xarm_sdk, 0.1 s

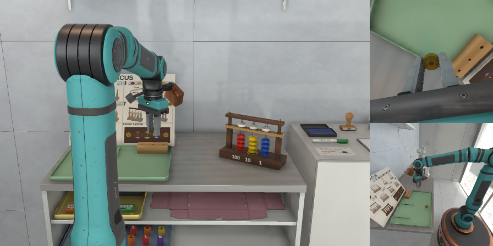R 611 73 124, 0 0 -100, 49 87 0, 25. Camera -659 -412 599, 91 27 -31, 28 -96 0
arm.set_servo_cartesian([611.1, 72.9, 124.4, 179.9, -0.1, 150.6])
arm.set_gripper_position(191)

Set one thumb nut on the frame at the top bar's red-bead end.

arm.set_servo_cartesian([646.2, 17.6, 151.1, 179.9, -0.1, 160.1])
arm.set_gripper_position(0)
